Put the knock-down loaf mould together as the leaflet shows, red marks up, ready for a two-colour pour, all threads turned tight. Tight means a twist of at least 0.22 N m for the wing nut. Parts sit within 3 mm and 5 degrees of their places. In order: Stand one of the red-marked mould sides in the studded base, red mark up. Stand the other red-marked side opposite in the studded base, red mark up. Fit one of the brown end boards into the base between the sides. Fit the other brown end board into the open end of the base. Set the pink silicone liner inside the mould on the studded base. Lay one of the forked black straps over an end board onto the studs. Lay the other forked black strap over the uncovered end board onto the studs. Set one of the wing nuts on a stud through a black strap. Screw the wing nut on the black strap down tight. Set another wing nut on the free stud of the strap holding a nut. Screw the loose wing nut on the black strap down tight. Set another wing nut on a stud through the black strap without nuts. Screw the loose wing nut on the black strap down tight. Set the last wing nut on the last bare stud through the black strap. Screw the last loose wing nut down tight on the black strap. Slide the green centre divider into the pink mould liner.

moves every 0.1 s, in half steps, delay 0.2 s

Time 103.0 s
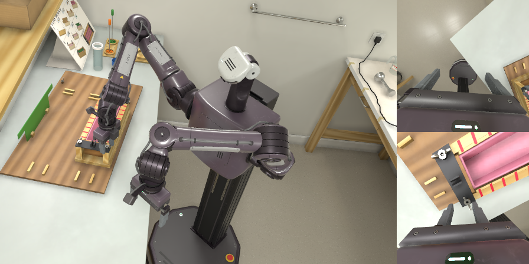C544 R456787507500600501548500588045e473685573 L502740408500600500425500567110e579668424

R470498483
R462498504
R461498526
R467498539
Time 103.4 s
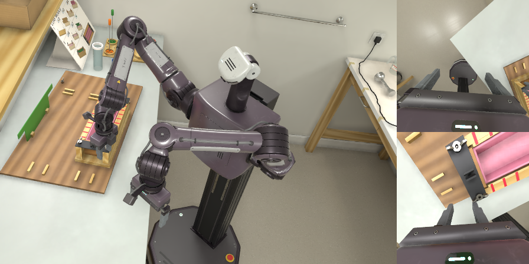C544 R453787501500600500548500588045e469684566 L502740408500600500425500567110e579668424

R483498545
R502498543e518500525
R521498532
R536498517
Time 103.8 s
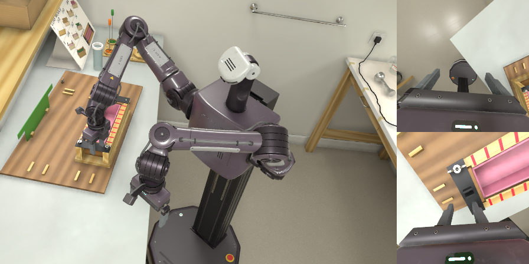C544 R446787507500600499548501588044e471686572 L502740408500600500425500567110e579668424

R546500495
R547500477
R536498464
R522498457
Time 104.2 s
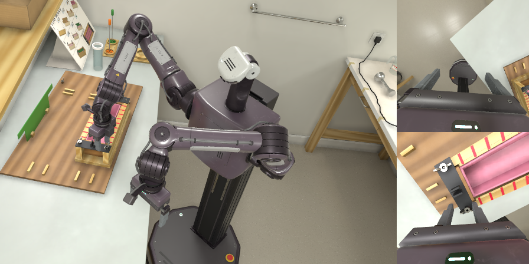C544 R453788510500600500548501588045e474686575 L502740408500600500425500567110e579668424

R504498459
R485500467
R468498483
R459498505
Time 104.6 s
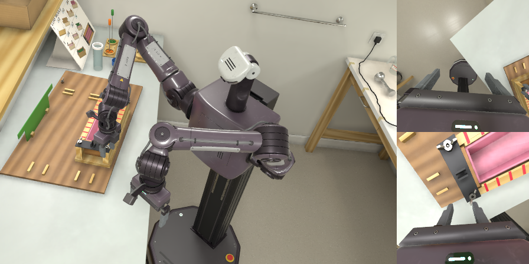C544 R456788503500600500548500588046e470685569 L502740408500600500425500567110e579668424

R461498526
R469498538
R483498545
R503498545
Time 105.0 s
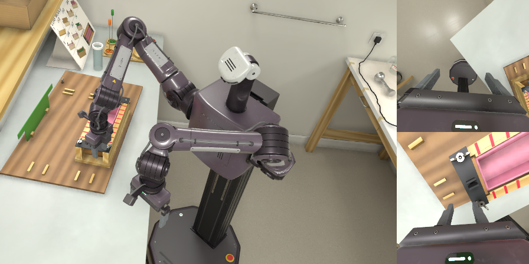C544 R448788503500600500548500588045e470685568 L502740408500600500425500567110e579668424

R525498531
R539498513
R545498493
R546498475
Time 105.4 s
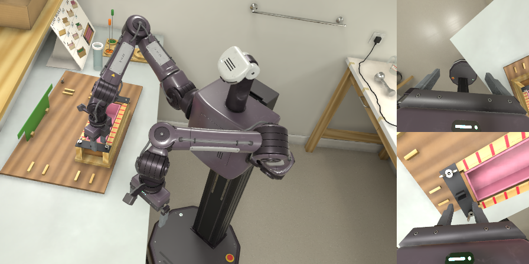C544 R448788511500600499548501588045e473687575 L502740408500600500425500567110e579668424

R536498462
R522498455
R502500460
R483500468
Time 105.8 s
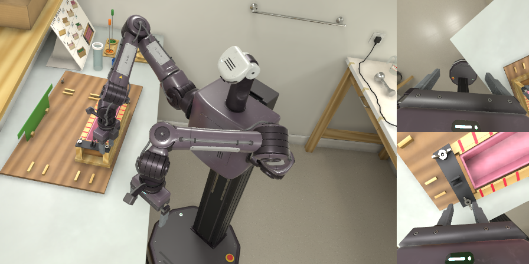C544 R456788507500600500548500588045e472687573 L502740408500600500425500567110e579668424

R468498488
R459498507
R461498526
R470496535
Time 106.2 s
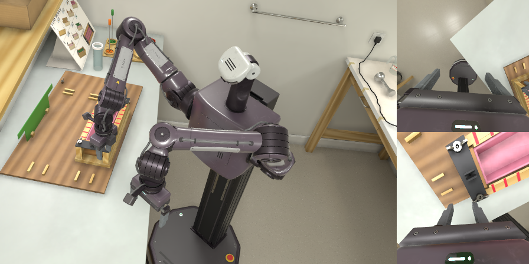C544 R453788501500600500548500588045e469685567 L502740408500600500425500567110e578668424

R485484524
R500474509
R526480515e516490512
R548494529
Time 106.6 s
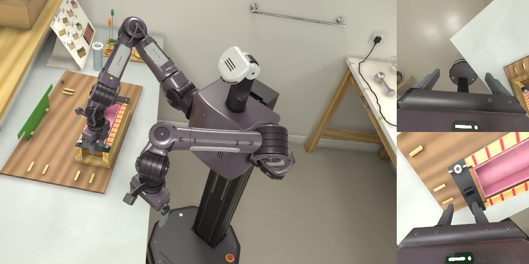C544 R446787506500600499548500588045e470687571 L502740408500600500425500567110e579668424

R547512532
R533528525
R516528512
R505518502
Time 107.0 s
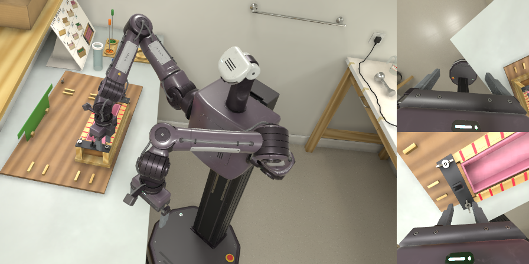C544 R453786511500600499548501588045e475687577 L503740408500600500425500567110e579668424

hold
hold
hold
R503498503
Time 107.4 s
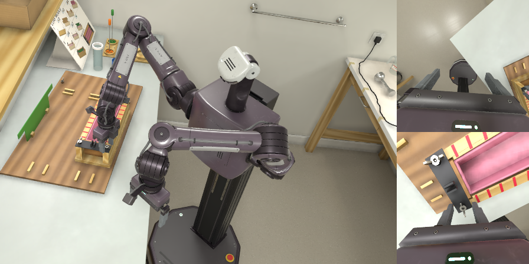C544 R454790512500600500548500588045e474689577 L502740408500600500425500567110e578668424

R503498503500500500460
R503498501500500500460
R504498500500500500460
R504498500501500502460
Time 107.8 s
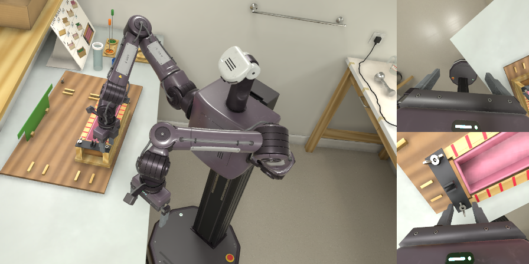C544 R455790512500600500548500588045e474689578 L502740408500600500425500567110e579668424

hold
R503498501500500500500
hold
hold
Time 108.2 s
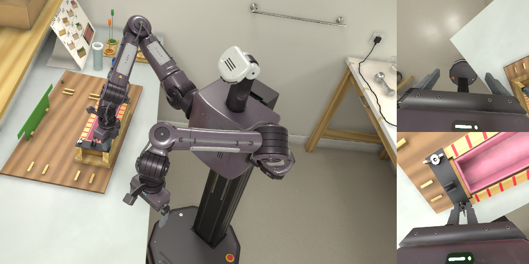C544 R455790512500600500548500588015e474688577 L502740408500600500425500567110e579668424

R503498501500506500500
R503498501500536500500
R503498501500570500500
R503498501500582500500
R503498501500582500500
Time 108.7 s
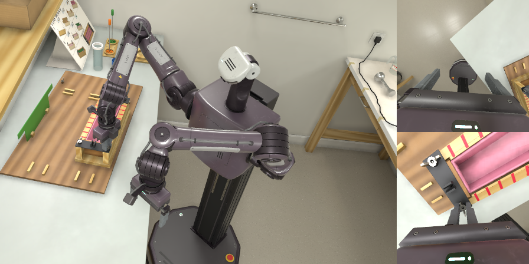C544 R455790512500600500558500581015e473689578 L502740408500600500425500567110e579668424

R503498501500574500500
R503498501500564500500e495508498
R503498501500558500500
R503498501501558502500
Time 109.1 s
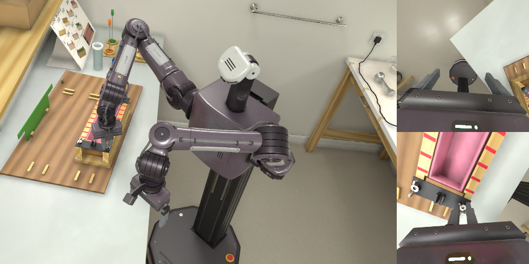C544 R455790512500600500594500533014e472693579 L502740408500600500425500567110e579668424

R503498501501558502500
R503498501500558500500e495506498
R503498501500560500500e502484490
R503498501500560500500e502482490
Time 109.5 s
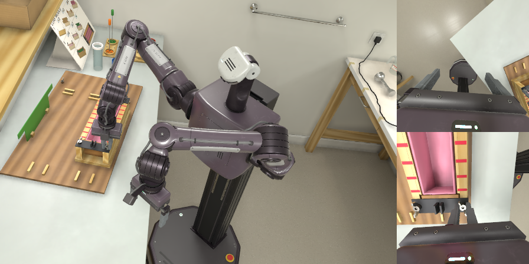C544 R455790512500600500599500489014e471695580 L502740408500600500425500567110e579668424

R503498501500558500500
R503498501500556500500
R503498501500544500500
R503498501500496500500
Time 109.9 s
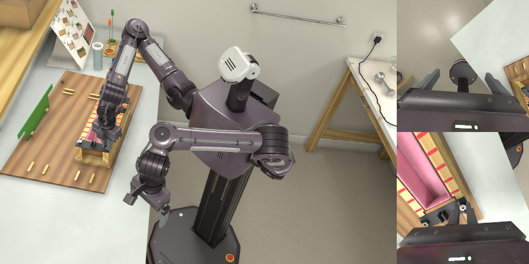C544 R455790512500600500582500443015e471694579 L502740408500600500425500567110e579668424

hold
hold
hold
hold
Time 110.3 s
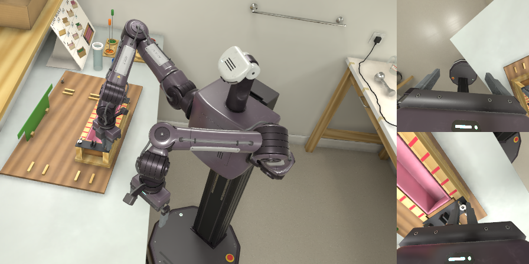C544 R455790512500600500580500440014e471694579 L502740408500600500425500567110e579668424

R503498503500498500518
hold
hold
hold
hold
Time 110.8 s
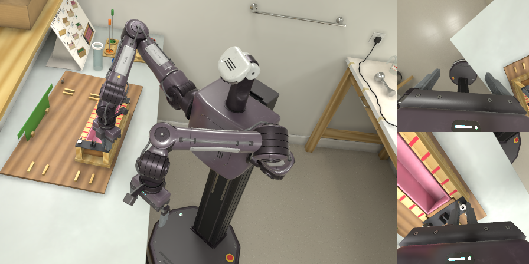C544 R455790512500600500581500441014e471694580 L502740408500600500425500567110e579668424

hold
hold
R503480503
R501458508500502500500e524468505
R497442532501504502500e552448514
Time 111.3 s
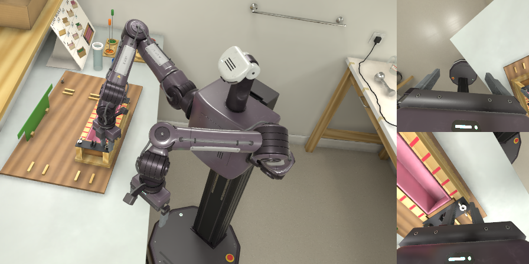C544 R455790512501600500581500441032e471694580 L502740408500600500425500567110e579668424

R494438560501504502500e573454531
R487452585500506500500e581470543
R481472600500508500500e577480540
R479484606500510500500e571492536
